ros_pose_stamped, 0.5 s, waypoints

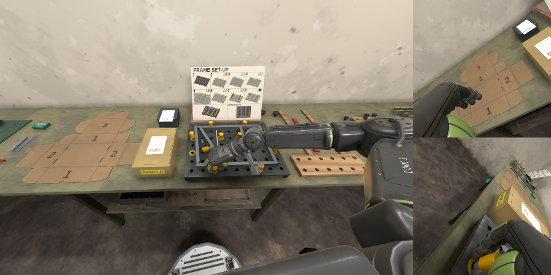R 412 -105 877, 15 9 -98, 5 99 10, 11, tips 14 34 124, 24 59 125, 7 62 126, -10 41 62, -21 40 56. L 303 431 1178, 0 0 -100, -100 0 0, 96, tips 15 12 123, 21 -106 124, 4 -106 125, -13 -107 122, -28 -104 102. Base. Head -10 45. Camera 101 -13 1391, 70 -12 -71, -18 -98 0
right_pose: {position: {x: 0.4122, y: -0.1050, z: 0.8774}, orientation: {x: 0.028, y: 0.996, z: 0.048, w: 0.073}}
right_gripper: {position: 0.0110}
right_thumb: {thumb_x: 0.0143, thumb_y: 0.0342, thumb_z: 0.1245}
right_index: {index_x: 0.0238, index_y: 0.0589, index_z: 0.1249}
right_middle: {middle_x: 0.0066, middle_y: 0.0616, middle_z: 0.1258}
right_ring: {ring_x: -0.0098, ring_y: 0.0405, ring_z: 0.0620}
right_little: {little_x: -0.0214, little_y: 0.0397, little_z: 0.0563}
left_pose: {position: {x: 0.3026, y: 0.4313, z: 1.1782}, orientation: {x: 0.707, y: -0.707, z: 0.000, w: 0.000}}
left_gripper: {position: 0.0960}
left_thumb: {thumb_x: 0.0151, thumb_y: 0.0120, thumb_z: 0.1231}
left_index: {index_x: 0.0211, index_y: -0.1057, index_z: 0.1242}
left_middle: {middle_x: 0.0040, middle_y: -0.1062, middle_z: 0.1253}
left_ring: {ring_x: -0.0125, ring_y: -0.1069, ring_z: 0.1215}
left_little: {little_x: -0.0281, little_y: -0.1044, little_z: 0.1022}
base: {forward: 0.0000, left: 0.0000, turn_left: 0.000}
head: {pan: -0.176, tilt: 0.784}

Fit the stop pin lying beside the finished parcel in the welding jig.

right_pose: {position: {x: 0.4125, y: -0.1051, z: 0.8750}, orientation: {x: 0.028, y: 0.996, z: 0.048, w: 0.073}}
right_gripper: {position: 0.0000}
right_thumb: {thumb_x: 0.0143, thumb_y: 0.0380, thumb_z: 0.1233}
right_index: {index_x: 0.0239, index_y: 0.0583, index_z: 0.1249}
right_middle: {middle_x: 0.0066, middle_y: 0.0586, middle_z: 0.1248}
right_ring: {ring_x: -0.0098, ring_y: 0.0415, ring_z: 0.0612}
right_little: {little_x: -0.0211, little_y: 0.0398, little_z: 0.0564}
left_pose: {position: {x: 0.3025, y: 0.4313, z: 1.1782}, orientation: {x: 0.707, y: -0.707, z: 0.000, w: 0.000}}
base: {forward: 0.0000, left: -0.0002, turn_left: 0.000}
head: {pan: -0.175, tilt: 0.784}
